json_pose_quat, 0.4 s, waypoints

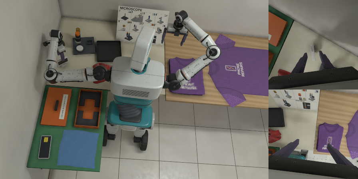R 377 -227 362, 0 0 -100, 0 -100 0, 128. L 299 580 118, 0 0 -100, 77 64 0, 54. Base. Camera -817 94 1789, 48 -5 -88, 8 -99 10
{"right": {"position": [0.377, -0.227, 0.362], "rotation": [0.000, -1.000, 0.000, 0.000], "gripper": 0.128}, "left": {"position": [0.299, 0.580, 0.118], "rotation": [0.000, -0.423, -0.906, 0.002], "gripper": 0.054}, "base": [0.000, 0.000, 0.000]}

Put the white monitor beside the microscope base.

{"left": {"position": [0.299, 0.577, 0.062], "rotation": [0.000, -0.422, -0.906, 0.002], "gripper": 0.042}}
